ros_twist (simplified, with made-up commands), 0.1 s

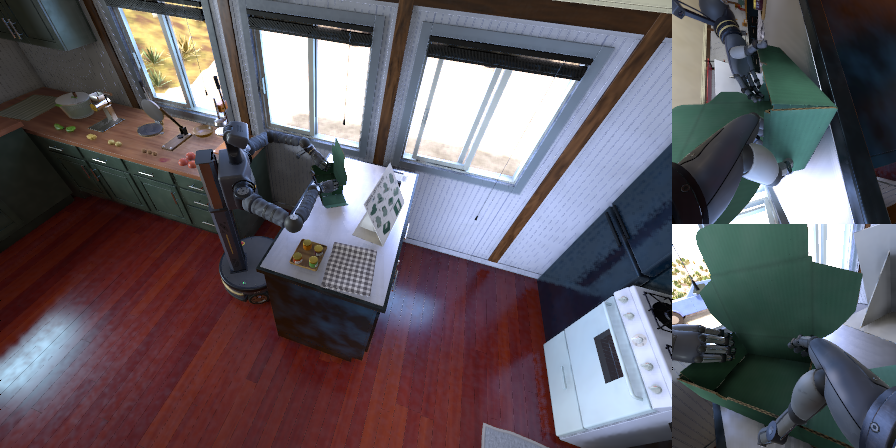R 568 -36 73, 5 76 -65, 99 5 13, 96, tips 15 -24 116, 21 118 117, 4 118 118, -12 118 115, -28 114 95. L 615 159 56, 71 -4 -70, 2 100 -3, 17, tips 13 -36 123, 21 -70 125, 4 -67 125, -13 -63 122, -28 -66 109. Base. Camera 195 -1511 1327, 20 65 -73, 97 -25 4

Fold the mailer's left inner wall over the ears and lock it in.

right_twist: {linear: {x: 0.000, y: 0.000, z: 0.000}, angular: {x: 0.00, y: 0.00, z: 0.00}}
right_gripper: {position: 0.096}
right_thumb: {thumb_x: 0.000, thumb_y: 0.000, thumb_z: 0.000}
right_index: {index_x: 0.000, index_y: 0.000, index_z: 0.000}
right_middle: {middle_x: 0.000, middle_y: 0.000, middle_z: 0.000}
right_ring: {ring_x: 0.000, ring_y: 0.000, ring_z: 0.000}
right_little: {little_x: 0.000, little_y: 0.000, little_z: 0.000}
left_twist: {linear: {x: -0.004, y: -0.001, z: 0.002}, angular: {x: 0.00, y: 0.00, z: 0.00}}
left_gripper: {position: 0.000}
left_thumb: {thumb_x: -0.003, thumb_y: -0.018, thumb_z: -0.020}
left_index: {index_x: 0.004, index_y: 0.010, index_z: -0.006}
left_middle: {middle_x: 0.000, middle_y: 0.000, middle_z: 0.000}
left_ring: {ring_x: 0.000, ring_y: 0.000, ring_z: 0.000}
left_little: {little_x: 0.000, little_y: 0.000, little_z: 0.000}
cmd_vel: {linear: {x: 0.000, y: 0.000}, angular: {z: 0.00}}
